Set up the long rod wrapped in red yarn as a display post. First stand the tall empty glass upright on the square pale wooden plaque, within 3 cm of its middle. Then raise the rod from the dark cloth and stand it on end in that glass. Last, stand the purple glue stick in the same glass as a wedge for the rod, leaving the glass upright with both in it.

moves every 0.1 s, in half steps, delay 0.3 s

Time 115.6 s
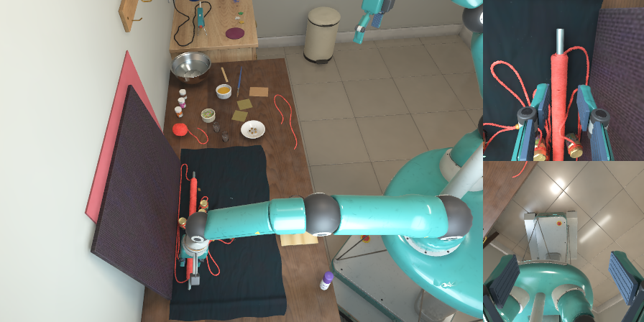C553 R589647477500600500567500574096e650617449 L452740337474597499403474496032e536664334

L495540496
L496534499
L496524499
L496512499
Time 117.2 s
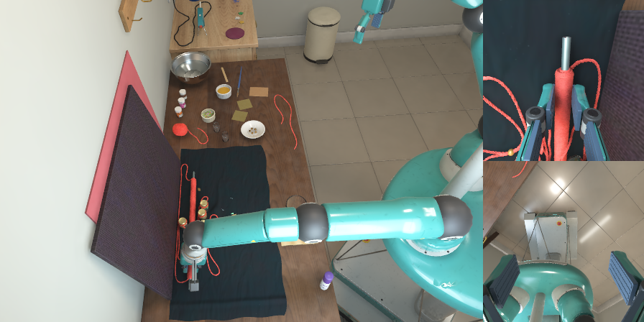C553 R589647477500600500567500574096e650617449 L451752336477597499403477494019e534678336

L504432499
L506420500497502501500
L504406499490502505500
L504394499484504509500
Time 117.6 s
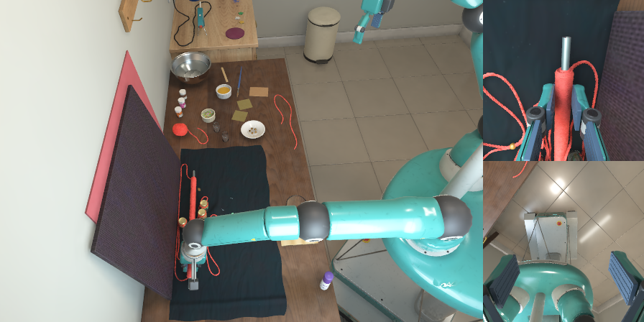C553 R589647477500600500567500574096e650617449 L451748336477597498403477495018e534674335

L503390499479504512500
L503388497477504511500
L503390497477506511500
L501390498476506513500
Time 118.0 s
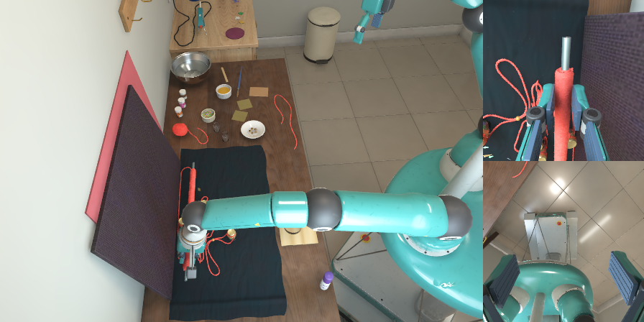C553 R589647477500600500567500574096e650617449 L452728336474596492404473499018e538659336

L501390498476504513500
L503390499477504511500
L503390497477506511500
L503388497476506513500
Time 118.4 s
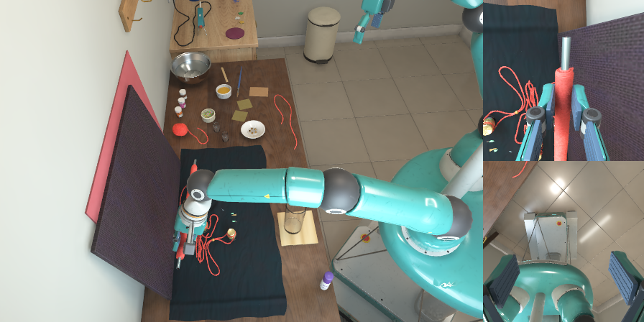C553 R589647477500600500567500574096e650617449 L452705336464590476407465508019e544645339

L501388498476504513500
L503388499476504513500
L506390500475506512500
L514392503475506512500
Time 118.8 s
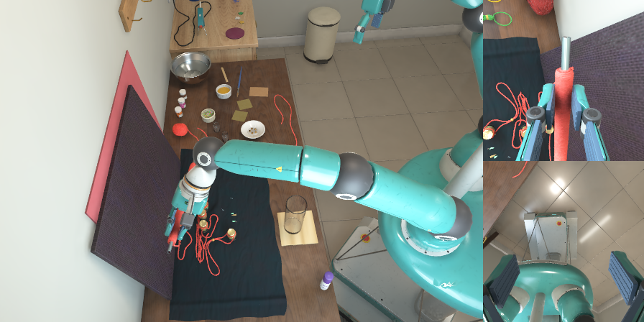C553 R589647477500600500567500574096e650617449 L452681335455581462411459519019e549637342

L529398508472508514500
L542406514470512513500
L558418522469514511500
L571434526470516509500
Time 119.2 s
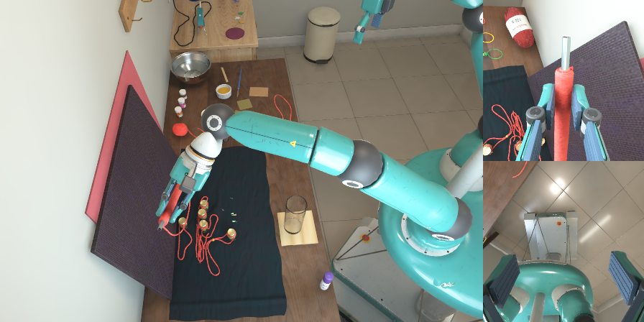C553 R589647477500600500567500574096e650617449 L454657336446568450416456531019e553632346

L582450532470516507500
L591460536471516505500
L595466539469516504500
L595470539469516504500
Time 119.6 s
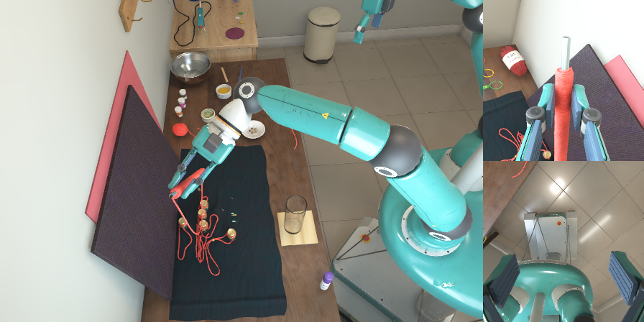C553 R589647477500600500567500574096e650617449 L466640341435549442424459550019e567618342

L595470539471516505500
L595470537471516505500
L595470537469516504500
L595470539469516504500
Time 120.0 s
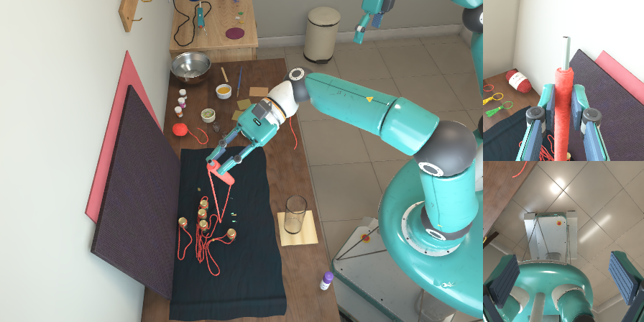C553 R589647477500600500567500574096e649617449 L486632349426532441433469568018e582609335

L594472541472516503500
L594474541473514504500
L591482537478510503500
L584490533485506501500
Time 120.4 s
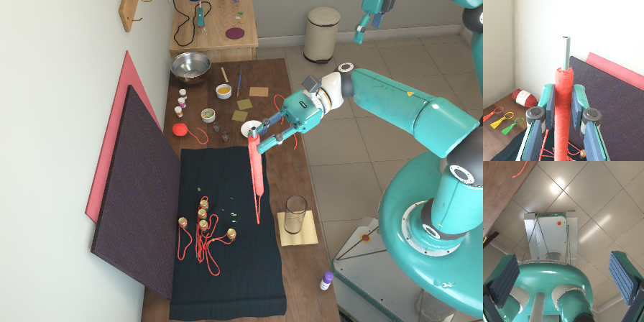C553 R589647477500600500567500574096e649617449 L507625358417515446445484582018e592606328

L565496526492502499500
L545498517
L523500508
L508500503500500500500
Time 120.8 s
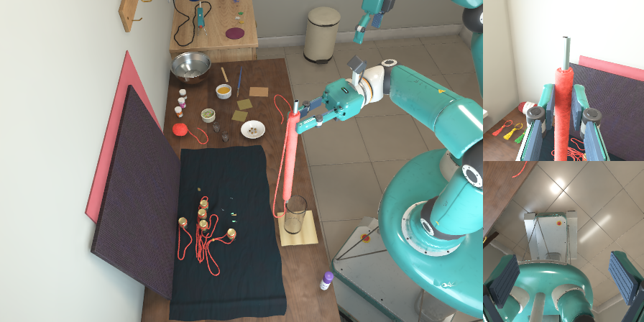C553 R590647477500600500567500574096e650617449 L526622366412505453453497588018e596606325

hold
hold
hold
hold
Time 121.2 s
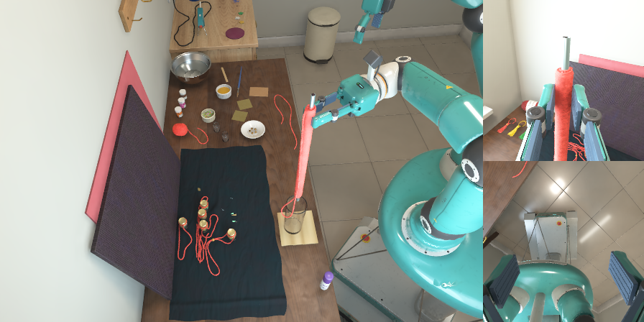C553 R589647477500600500567500574096e650617449 L532622368412504453453498588018e596606326

hold
hold
hold
hold
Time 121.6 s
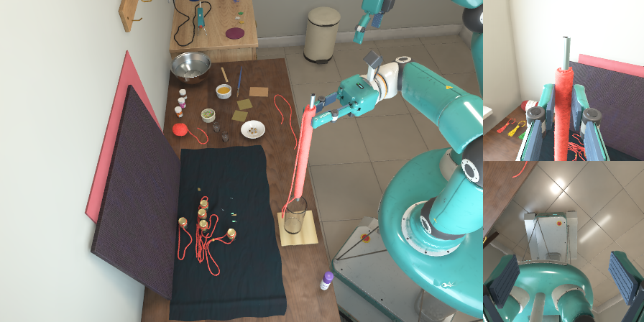C553 R589647477500600500567500574096e650617449 L532622368412504453453498588018e596606326

hold
hold
hold
hold
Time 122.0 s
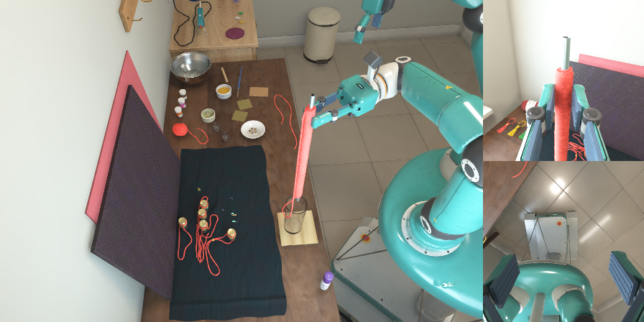C553 R589647477500600500567500574096e650617449 L532622368412504453453498588018e596606326

hold
hold
hold
hold
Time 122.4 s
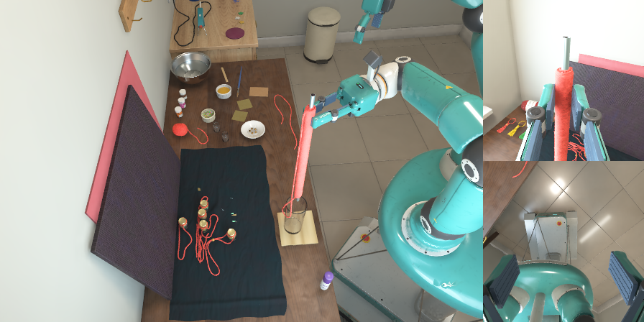C553 R589647477500600500567500574096e650617449 L532622368412504453453498588018e596606326

hold
hold
hold
hold
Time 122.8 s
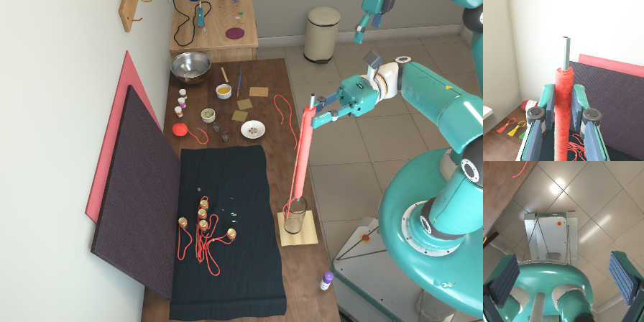C553 R589647477500600500567500574096e650617449 L532622368412504453453498588018e596606326

hold
hold
hold
L501516498
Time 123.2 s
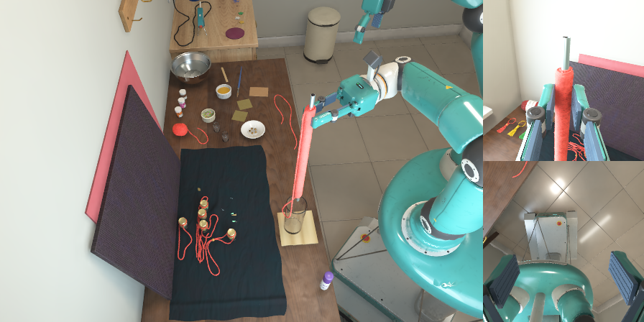C553 R589647477500600500567500574096e650617449 L532622368412504453453498588018e596606326

L499536497
L497554497
L499568497
L499574497
L499574497
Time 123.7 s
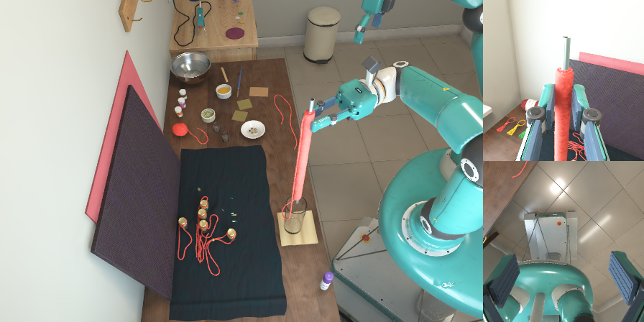C553 R590647477500600500567500574096e650617449 L532626368412504453453498588018e596606327

L499574497
L499572496
L499566496
L499558497
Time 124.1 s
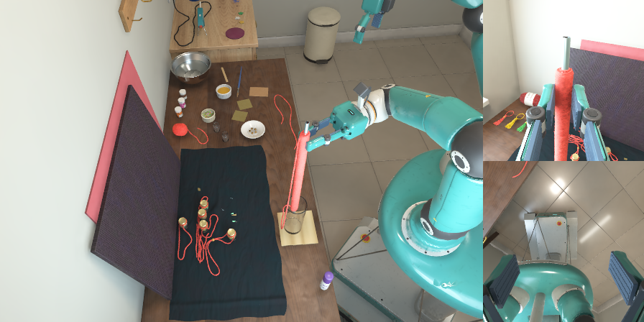C553 R589647477500600500567500574096e650616449 L532642368412503453453498588018e593606332

L501540498
L500524500501500498536
L501510498
L501502498
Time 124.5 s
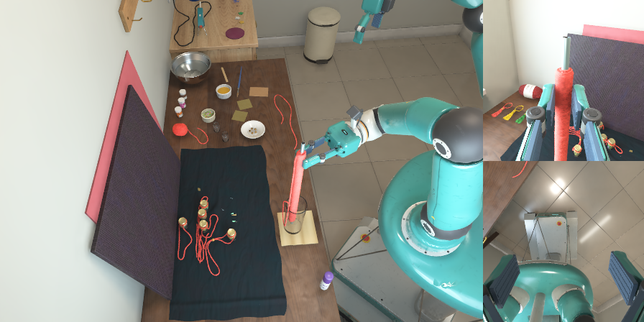C553 R589647477500600500567500574096e650616449 L531657367412504453453498588018e589607341

hold
hold
hold
hold
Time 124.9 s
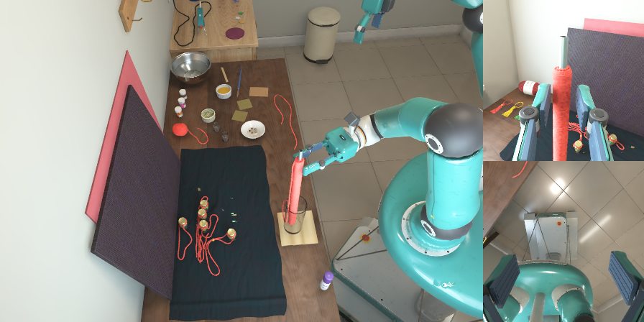C553 R589647477500600500567500574096e650616449 L531661367412504453453498588035e587607343

hold
hold
L516498508502500494500
L532502513506498487500
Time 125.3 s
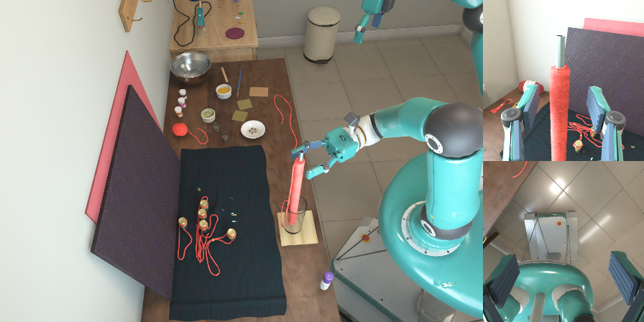C553 R589647477500600500567500574096e650617449 L531661367412504453453498588055e587607343

L545516505512490485500
L550532490516480484500
L548546478517474487500
L543554468517468489500
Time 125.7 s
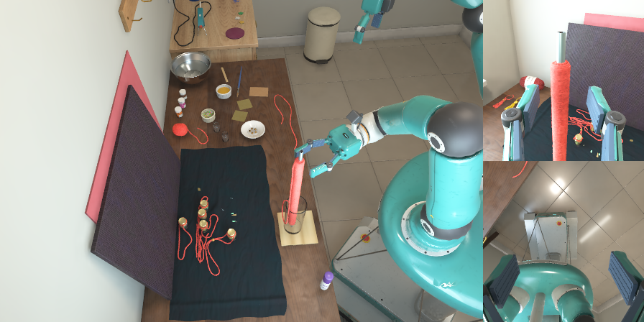C553 R589647477500600500567500574096e650617449 L534661369412509453453498588055e589606343

L540558463514466490500
L536556464514466490500
L530556462517466489500
L526556460517466489500
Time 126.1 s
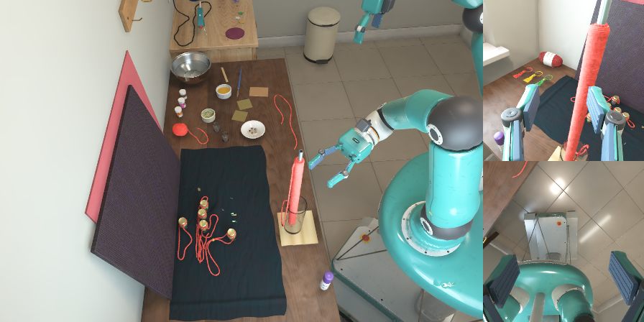C553 R589647477500600500567500574096e650617449 L544671364424524440437494577055e589607347

L521556458517466489500
L517556457517468489500
L513556456516468491500
L509556455514468490500
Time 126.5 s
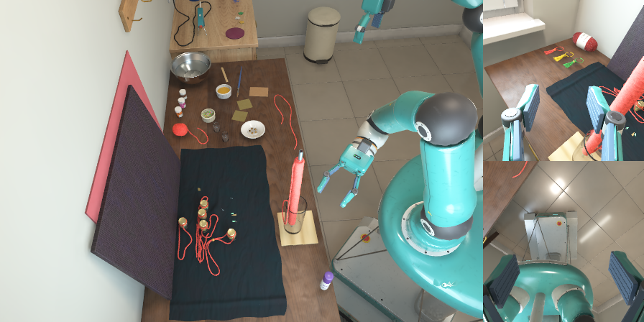C553 R589647477500600500567500574096e650616449 L551684356443537426419491558055e585608351

L503556454515468488500
L498556455517466489500
L493554453516466491500
L489556452516468491500
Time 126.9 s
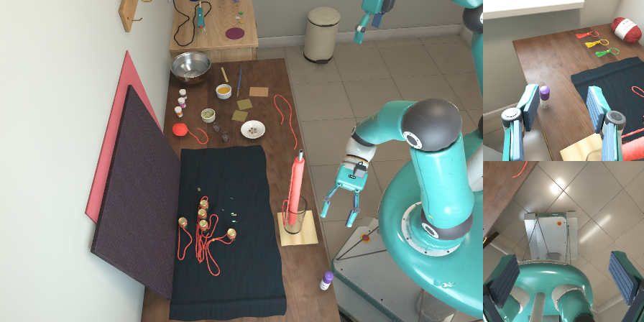C553 R590647477500600500567500574096e650616449 L554697347465549420407492535055e580611350

L486564453513474492500
L489568458511480493500
L493558470508490496500
L498540482
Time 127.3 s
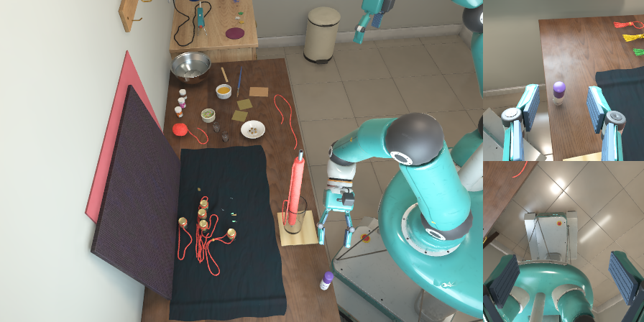C553 R589647477500600500567500574096e650616449 L553710336491560421401497510055e572615344

L502520494
L503504499499500502500
L500498500
hold
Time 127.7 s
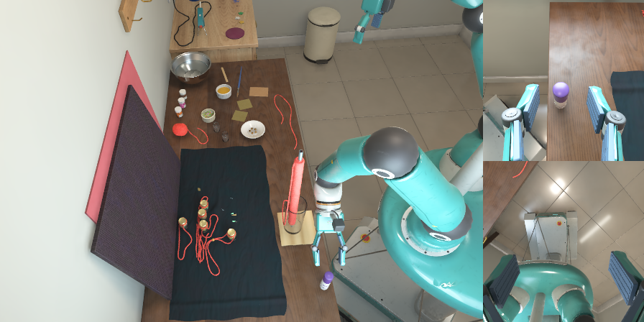C553 R589647477500600500567500574096e650616449 L551723329500564423400501500055e563621343

L501498498
L503508492
L503518486
L502526482
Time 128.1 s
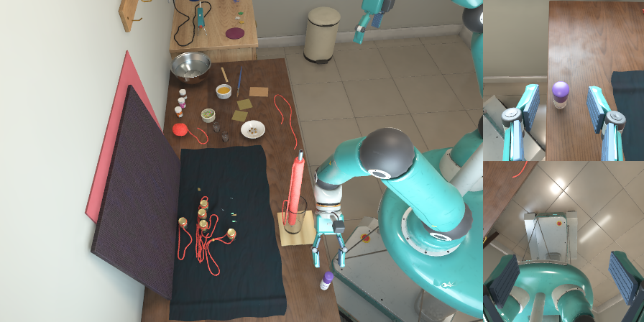C553 R589647477500600500567500574096e650617449 L551724329500564423400500500055e563622343

L503528480
L505526480
L503520484
hold
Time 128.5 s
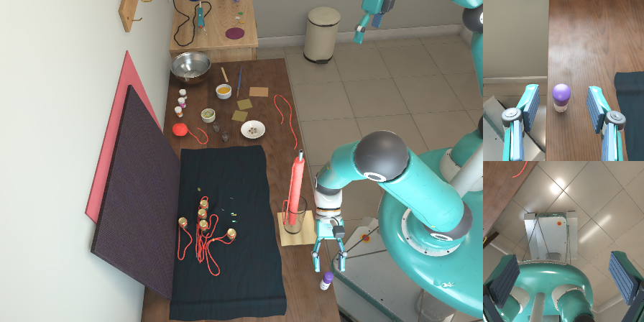C553 R589647477500600500567500574096e650617449 L551727327500564423400500500055e560624343

L501500498
hold
L500498500500500500460
hold
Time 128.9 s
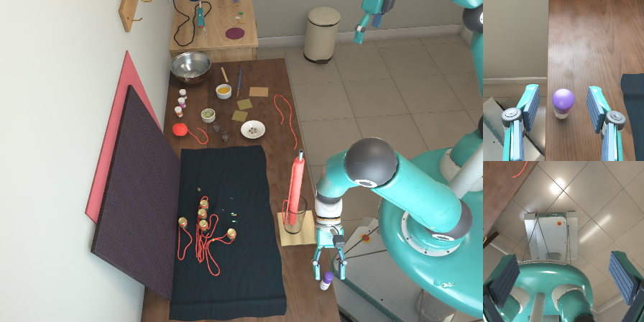C553 R589647477500600500567500574096e650617449 L552732324500564423400500500055e557627342

hold
hold
hold
hold
hold
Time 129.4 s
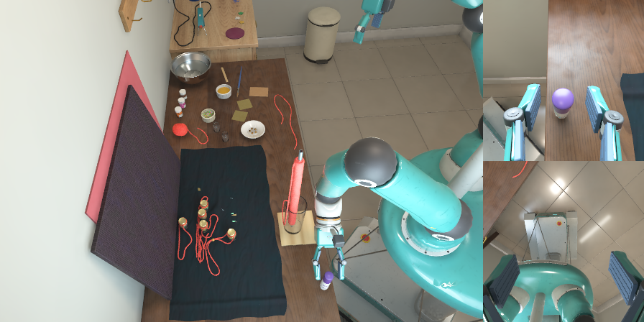C553 R589647477500600500567500574096e650617449 L551732324500564423400500500047e556628342

hold
hold
hold
L501476498500502500500
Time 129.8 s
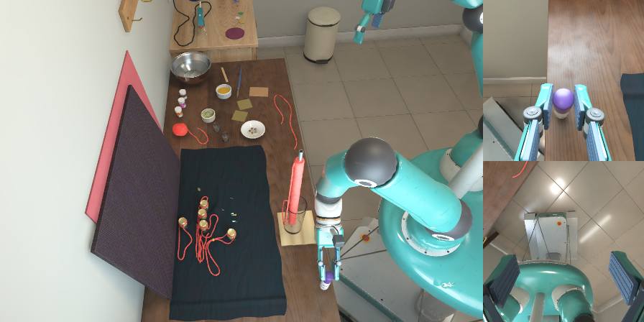C553 R589647477500600500567500574096e650617449 L551732324500564423400500500023e556628342

L500452500500504500500
L501424504500508500500
L498406512500512500500
L495404532500516500500
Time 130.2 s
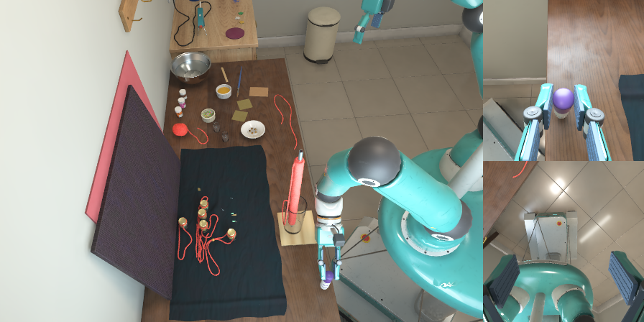C553 R589647477500600500567500574096e650617449 L551729324499564423400500501023e558626342

L491410556500518500500
L486420573498522499500
L483428581498524499500
L483434587500524500500
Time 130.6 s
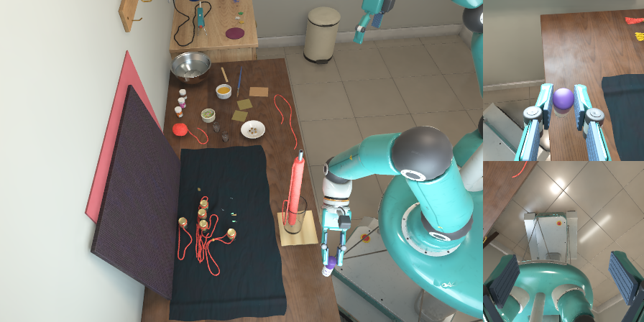C553 R590647477500600500567500574096e650617449 L550710329491565424401500511023e573614337

L483442592500524500500
L482452597498528499500
L480462603498530499500
L480476607500530500500
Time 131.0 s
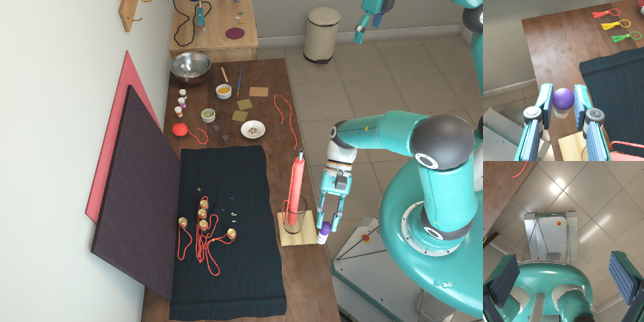C553 R589647477500600500567500574096e650617449 L547695347478565427404500529023e581610339

L480488603500528500500
L472498575500526500500
L465506541502520501500
L467508504502512501500
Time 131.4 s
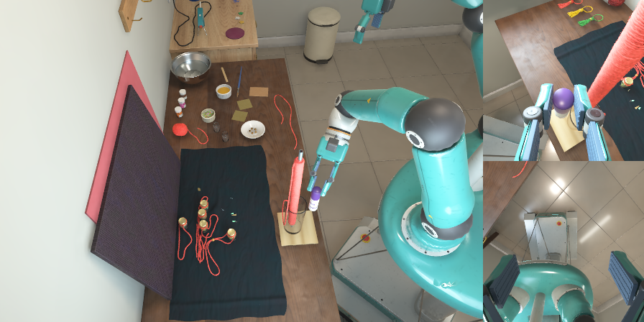C553 R589647477500600500567500574096e650616449 L543688369463564433413501548023e582610349

L475506481
L488502481
L496498492
hold
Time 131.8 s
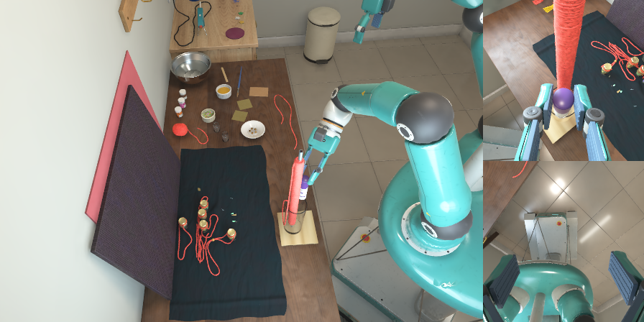C553 R589647477500600500567500574096e650616449 L536690376455564438419501559023e580612355

hold
L502516501
L502534501
L502546501
L500552500
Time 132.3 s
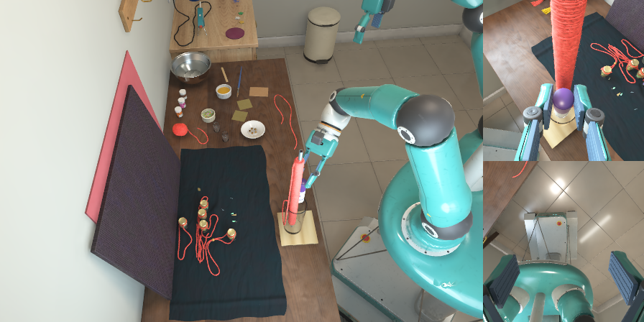C553 R589647477500600500567500574096e650617449 L535690374455564438419500559023e579612353

L500554500
L502552501
L502548501
L501540498
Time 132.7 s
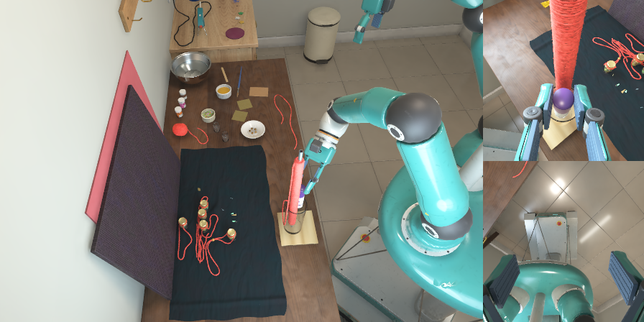C553 R589647477500600500567500574096e650617449 L535700374455564438419500559023e576614358

L501530498
L503520499500500500510
L502508501500500500509
hold
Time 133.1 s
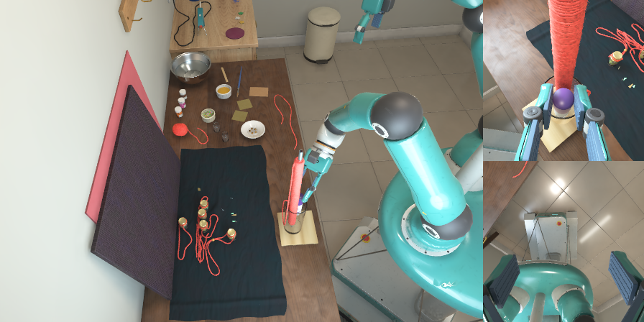C553 R589647477500600500567500574096e650616449 L535711374455564438419500559023e571619364

L500498500
hold
hold
hold
